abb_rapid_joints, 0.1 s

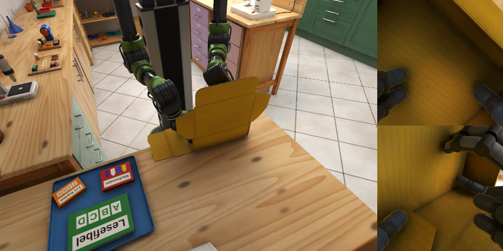R joints -4 -1 101 11 -84 -83, 511 -65 840, 21 78 -58, -15 62 77, 70, tips 0 -44 145, 12 43 147, -12 43 146. L joints -31 5 95 -34 -80 -118, 490 42 799, -1 -1 -100, 86 51 -2, 70, tips 0 44 145, 12 -43 147, -12 -43 146. Torso joints 636. Base. Camera 1006 -332 1407, -68 26 -69, 40 92 -5
T_ROB_R: MoveAbsJ [-3.7,-1.0,101.1,10.9,-84.4,-83.2], vmax, fine, tool0;
T_ROB_R: g_MoveTo 69.6;
T_ROB_R: Set_thumb [0.0,-44.0,145.4];
T_ROB_R: Set_index [11.5,42.6,146.8];
T_ROB_R: Set_middle [-11.5,42.7,146.5];
T_ROB_L: MoveAbsJ [-31.1,4.5,94.6,-34.3,-79.9,-117.6], vmax, fine, tool0;
T_ROB_L: g_MoveTo 69.6;
T_ROB_L: Set_thumb [0.0,43.7,145.2];
T_ROB_L: Set_index [11.5,-43.1,146.7];
T_ROB_L: Set_middle [-11.5,-42.9,146.2];
Set_torso [635.6];
Set_base [0.0,0.0,0.0];

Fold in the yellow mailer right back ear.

T_ROB_R: MoveAbsJ [-3.6,-0.7,100.8,11.0,-84.4,-83.3], vmax, fine, tool0;
T_ROB_R: Set_thumb [0.0,-43.4,145.6];
T_ROB_R: Set_index [11.5,42.9,146.8];
T_ROB_R: Set_middle [-11.5,42.6,146.8];
T_ROB_L: MoveAbsJ [-30.1,5.0,93.0,-32.3,-79.5,-118.4], vmax, fine, tool0;
T_ROB_L: g_MoveTo 74.7;
T_ROB_L: Set_thumb [0.0,48.7,146.1];
T_ROB_L: Set_index [11.5,-43.8,146.7];
T_ROB_L: Set_middle [-11.5,-43.3,146.2];
Set_base [0.1,0.0,0.0];
